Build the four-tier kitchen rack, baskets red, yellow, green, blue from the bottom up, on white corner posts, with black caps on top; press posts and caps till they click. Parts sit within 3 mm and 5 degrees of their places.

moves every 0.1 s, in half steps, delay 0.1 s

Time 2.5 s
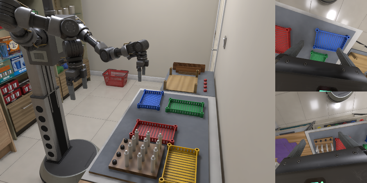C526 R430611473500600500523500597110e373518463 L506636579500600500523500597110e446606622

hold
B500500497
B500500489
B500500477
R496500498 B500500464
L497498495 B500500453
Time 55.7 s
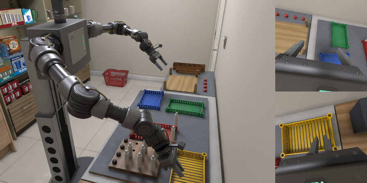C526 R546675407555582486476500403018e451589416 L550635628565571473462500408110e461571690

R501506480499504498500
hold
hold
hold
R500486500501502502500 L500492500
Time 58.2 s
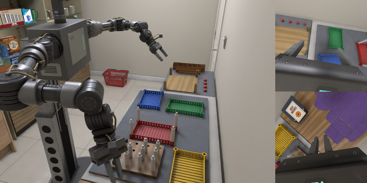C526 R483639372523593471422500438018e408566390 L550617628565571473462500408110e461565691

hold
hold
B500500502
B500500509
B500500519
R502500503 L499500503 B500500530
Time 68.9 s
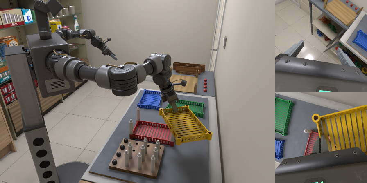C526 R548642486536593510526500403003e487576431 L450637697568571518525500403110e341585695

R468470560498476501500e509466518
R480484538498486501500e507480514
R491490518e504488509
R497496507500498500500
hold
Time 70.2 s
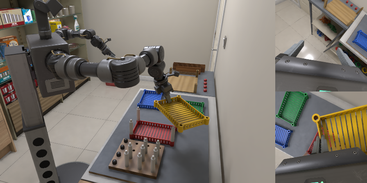C526 R541636498534593515540500408003e489569435 L450636697568571518525500403110e341584695

B500500477
R499498496 B500500464
L502498496 B500500453
R498500494 L504498495 B500500443
B500500436
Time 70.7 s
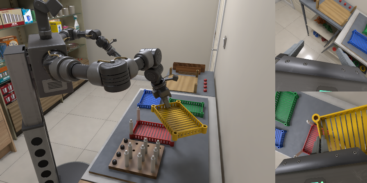C526 R537636480535593512531500405003e478569423 L466636688570571511515500401110e357584696

B500500429
R499498498 L500500500 B500500424
B500500423
B500500422
B500500423
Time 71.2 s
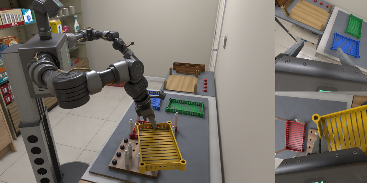C526 R516636436537593502505500400003e444569396 L503636655570571492489500401110e400584692

B500500427
B500500432
B500500440
R499498503 B500500449
L498500504 B500500459
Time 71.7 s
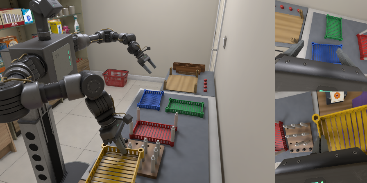C526 R485636399537593492478501402003e405569380 L529636613566571474463500407110e440584676

R502498503 B499500470
R502498503 L499500506 B499500482
hold
R502498503 L499500506
R502498503
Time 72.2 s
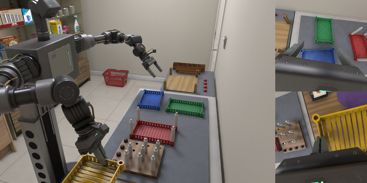C526 R471636388536593489469501405003e390569376 L536636597563571468454500411110e453584668

hold
hold
hold
R502500513500496500500
R506502530498492501500
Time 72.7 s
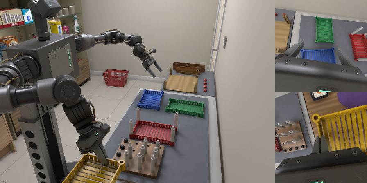C526 R471636388536593489469500405003e390569376 L536636598563571468454500411110e453584669

R513504559498484501500
R520508580498476501500
R522510598500466500500
R521510604500462500500
R520510602500462500500e546494518
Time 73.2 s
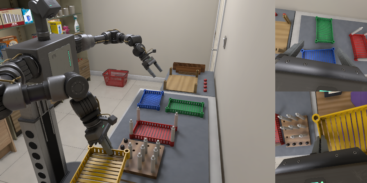C526 R475638404537593495486500401003e398569379 L536636598563571468454500411110e453584669

R521510599500462500500e552494523
R520510595500462500500e549496523
R520510595500462500500
R518508591500462500500
R517508590500462500500
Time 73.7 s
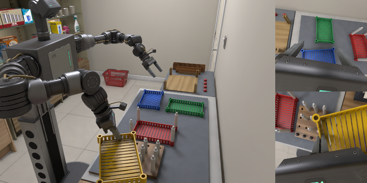C526 R480641430536593508520500402003e410568385 L536636598563571468454500411110e453584668

R517508587499462498500
R517508587499462498500
R516508585500462500500e553500539
R516508585500462500500e552498542
R517508587500462500500e553496546
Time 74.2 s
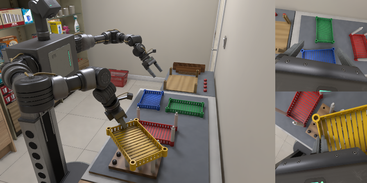C526 R485643452532593520552500415003e424570393 L536636598563571468454500411110e453584668

R517508587499464498500
R517508590499462498500
R516508593499462498500
R517510594500462500500
R519510596500462500500
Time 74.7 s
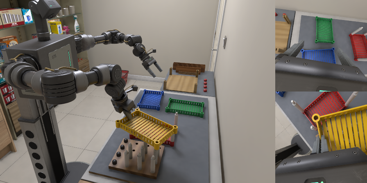C526 R489646475523593529578500437003e438570407 L536636598563571468454500411110e453585668

R519510600499462498500
R519510603499464498500
R517510594499470498500
R513510578499476498500
R509512549501486497500
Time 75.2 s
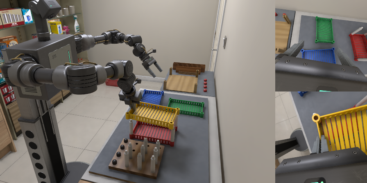C526 R494649501512593535594501466003e451572427 L536636598563571468454500411110e453585668

R504512524502494499500
R501508504
hold
R500500500499500498500
hold
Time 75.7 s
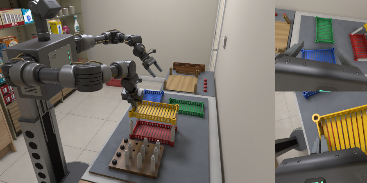C526 R495652508510593536596501472003e454574434 L536636598563571468454500411110e453585668

R500498500
R501502497501500497500
R501508497
R501514497501498497500
R500520500
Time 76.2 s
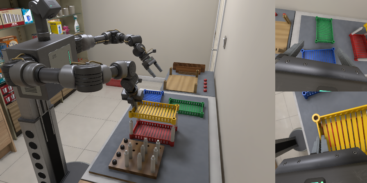C526 R495652508511593536596500472003e454574433 L536636598563571468454500411110e453585669

R500522500
R500522500
R500520500
R499518498
R499516498
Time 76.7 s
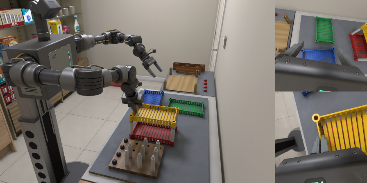C526 R495658508511593536596499473003e454578433 L536636598563571468454500411110e453585669

R500510500
R500506500
hold
hold
hold
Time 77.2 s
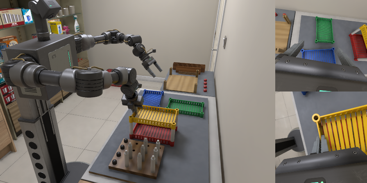C526 R495660508511593536596499473003e454579434 L536636598563571468454500411110e453585668

R500506500499500498521
hold
hold
R500506500500500500500
hold
hold
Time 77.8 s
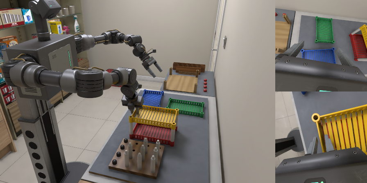C526 R495661508511593536596499473024e454580434 L536636598563571468454500411110e453585668

R498492501
R498482501
R500466500
R499448496e496460493
R497448485502504499514e489460481
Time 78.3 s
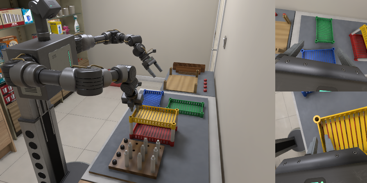C526 R495656508511593536596499473024e454577433 L536636598563571468454500411110e453585669

R495466467502512496500
R492486445504520495500
R492494426507528493500
R490500417509532492500
R489500416511534491500
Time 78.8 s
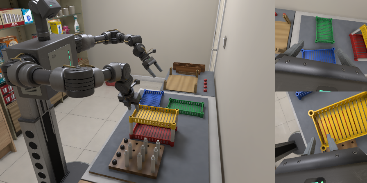C526 R494649496521590537590496458038e448573422 L536636598563571468454500411110e453584669

R489500418511534491500
R490504417508534490500
R491506419508534490500
R490508425507530493500
R492508433507528493500
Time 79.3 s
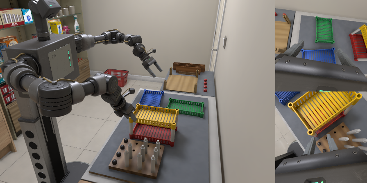C526 R491650474540585535573493432038e433578401 L536636598563571468454500411110e453584669

R494508448506524494500
R495508453506524494500
R495508450507528493500e458512466
R494510441508532490500e449518464
R493512435509534489500e444520463
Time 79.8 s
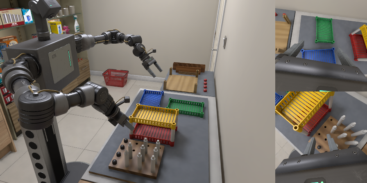C526 R490652460553580529554494416038e421583390 L536636598563571468454500411110e453584669

R491516429509536489500
R489518423508536490500
R489518423509532492500
R488520421509530492500
R490518432506526494500
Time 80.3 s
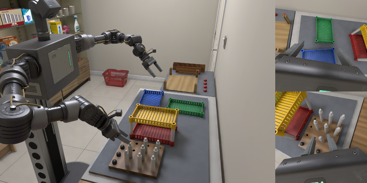C526 R488657441566573517526498404038e406589382 L536636598563571468454500411110e453584669

R493512450504518495500
R497506473502508496500
hold
hold
R500500500
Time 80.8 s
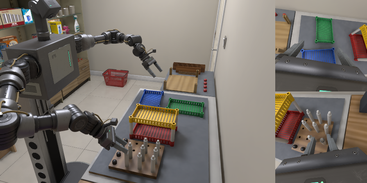C526 R486659432570571511516500401038e397592378 L536636598563571468454500411110e453584669

hold
hold
hold
R504508502
R508520502500502500500
R517538503
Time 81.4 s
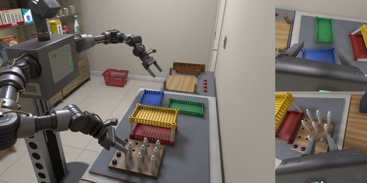C526 R487659432570571511516500401038e397592378 L536636598563571468454500411110e453584668

R521552503
R519558504e521528513
R513552501
R506540501
R503528501
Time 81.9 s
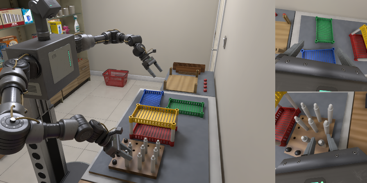C526 R491672433570571511515500401038e402599381 L536636598563571468454500411110e453584668

R501514502
R500506500
hold
R500500500500500500462
hold
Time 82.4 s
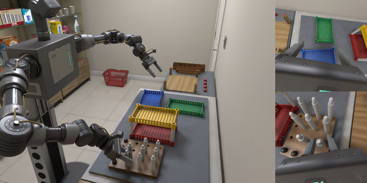C526 R491676433570571510515500401038e402601382 L536636598563571468454500411110e453584668

hold
hold
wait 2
R500496500
R500486500
R500472500
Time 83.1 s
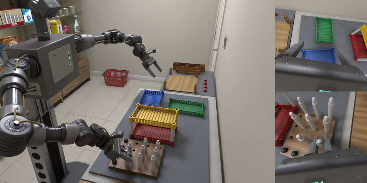C526 R491675433570571511515500401018e402601382 L536636598563571468454500411110e453584669

R501450502
R506430506
R524418515500504500500
R541412525500508500500e556444518
R555410535500512500500e575442529
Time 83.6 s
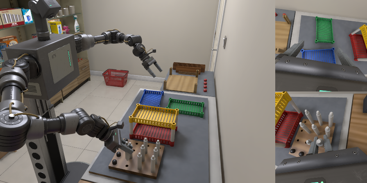C526 R493662434570570510514500401018e404594381 L536636598563571468454500411110e453584668

R560412539498512501500
R569420545498514501500
R576432548500514500500
R583448555500516500500
R587464557500518500500
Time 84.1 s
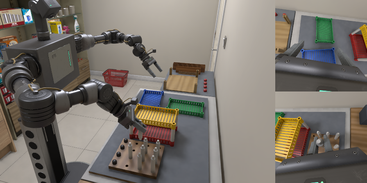C526 R510641445571570502503500400018e425580393 L536636598563571468454500411110e453584668

R593476563500516500500
R596488564500516500500
R596496564500514500500e578490609
R592498561499512498500
R587498557499510498500
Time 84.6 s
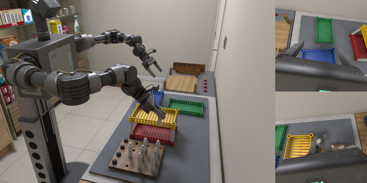C526 R533635461570571492489500401018e447576418 L536636598563571468454500411110e453584668

R575502551499510498500
R552508535
R529512519
R512510504500500500500
R503504498
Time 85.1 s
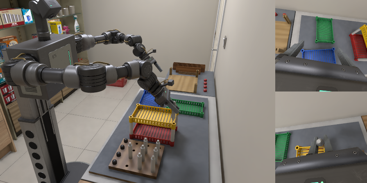C526 R550636472570571487483499402018e456577439 L536636598563571468454500411110e453584668

hold
hold
hold
hold
hold
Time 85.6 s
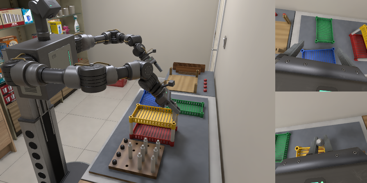C526 R550637472569571487482499402018e456577440 L536636598563571468454500411110e453584668

hold
R499502498
hold
R500500500
hold
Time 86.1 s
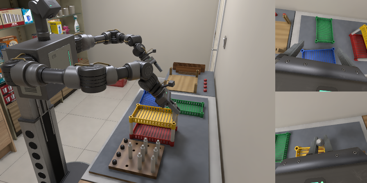C526 R550637472569571487482500402018e456577440 L536636598563571468454500411110e453584669

hold
R500504500
R502510499502500499500
R502518499
R499522498
R499528498
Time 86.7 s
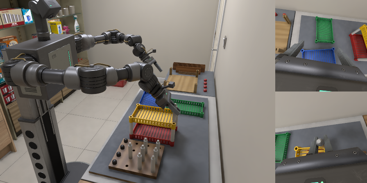C526 R551639472570571488482500402018e456579440 L536636598563571468454500411110e453584669

R500530500
R502532499
R502530499499500503500
R502536496499500506500
R504544495
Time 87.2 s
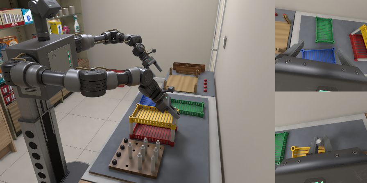C526 R551644472570570488482500402018e456582440 L535636598563571468454500411110e453584668

R504546495
hold
hold
R504534495501500504500
R502524496499500503500
R502514499
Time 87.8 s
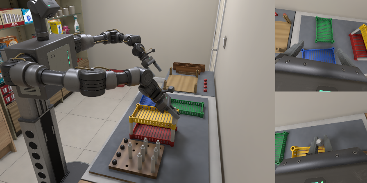C526 R550644472570571487482500402018e457583441 L535636598563570468454500411110e453584668

R502504499500500500520
R500502500
hold
hold
R497498499
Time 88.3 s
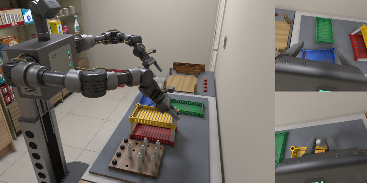C526 R551645472570571487482500402038e456582440 L536636598563571468454500411110e453584669

R491490501
R484480501
R468468502
R450464500500498500500
R428472493500492500500
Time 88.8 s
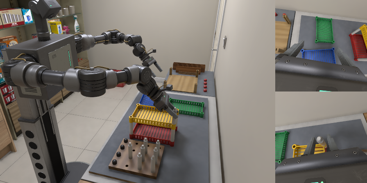C526 R547641472570571487482500402038e456580437 L536636598563571468454500411110e453584669

R408490485500486500500
R399500479501484502500e457494414
R392504476501482502500e451496412
R393512470500480500500e444502410
R399524464498478501500
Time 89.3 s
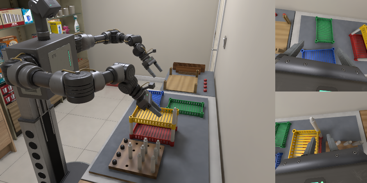C526 R525637469571570495493500400038e447577418 L536636598563571468454500411110e453584669

R406534457499476503500
R413546450501476502500
R422556444501476502500
R431560440501478502500
R442558442500480500500
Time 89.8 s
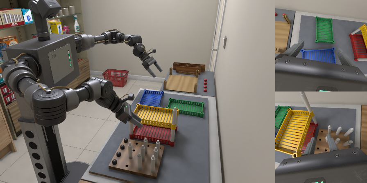C526 R501647457570571509513500401038e426585395 L536636598563571468454500411110e453584669

R453554447500484500500
R467540462500490500500
R481526475500494500500
R491512489
hold
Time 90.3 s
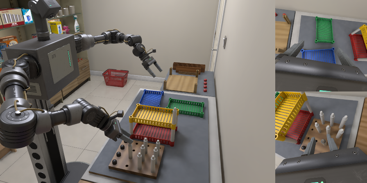C526 R491658446568571517525500403038e407594383 L536636598563571468454500411110e453584669

hold
R500500500
hold
R502506499
R506514501
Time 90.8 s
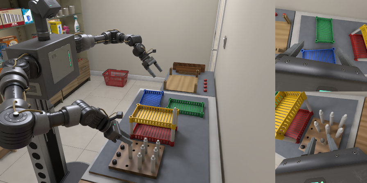C526 R490659445568571518525500403038e406594382 L536636598563571468454500411110e453584669

R512530504
R519546507e516526513
R521556505e516528513
R514556503
R508546502
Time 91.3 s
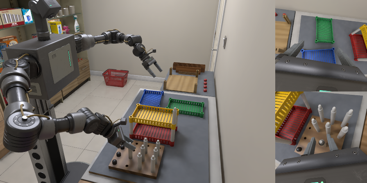C526 R494669446568571518525500403038e409599385 L536636598563571468454500411110e453584668

R503536501
R501522502
hold
hold
hold
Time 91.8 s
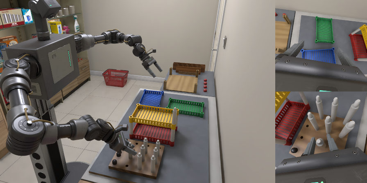C526 R495676446568571518525500403038e410604386 L536636598563571468454500411110e453584668

R500498500500500500462
hold
hold
R500500500
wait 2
R500494500
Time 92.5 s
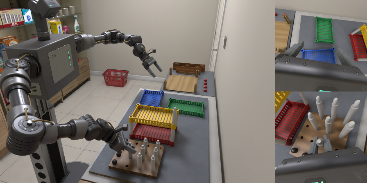C526 R495675446568571518525500403018e410604386 L536636598563571468454500411110e453584668

R500482500
R500464500
R501446502
R512430511
R528424527500498500500
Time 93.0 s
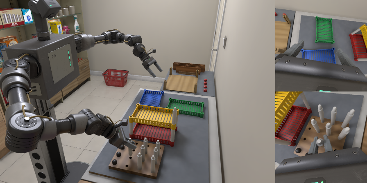C526 R495667447568571518525500403018e410601386 L536636598563571468454500411110e453584668

R542424542500496500500
R551422548500496500500e563448533
R557422553500496500500
R559428556500496500500
R564438563500496500500
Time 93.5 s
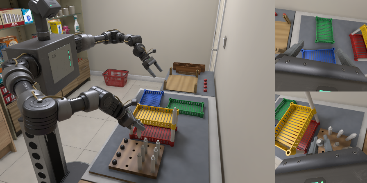C526 R507647458568570520529500404018e423589392 L536636598563571468454500411110e453584668

R568450565500494500500
R573460569500494500500
R575472572500494500500
R577480576500494500500
R579486575499494498500
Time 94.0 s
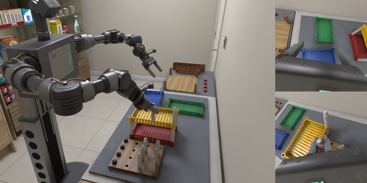C526 R526637476566571524533500406018e440582408 L536636598563571468454500411110e453584668

R579492575499494498500
R577496576e553490597
R579498575500496500500
R579498575500496500500
R574500571501496497500
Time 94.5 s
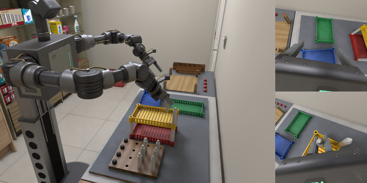C526 R546635495565571526538500407018e454579433 L536636598563571468454500411110e453585668

R567502564501496497500
R554504548
R534508530
R516510513
hold
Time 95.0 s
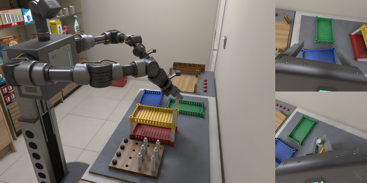C526 R559636508565571528540500408018e460580458 L536636598563571468454500411110e453585668

hold
hold
hold
R500504500498500501500
R500510500
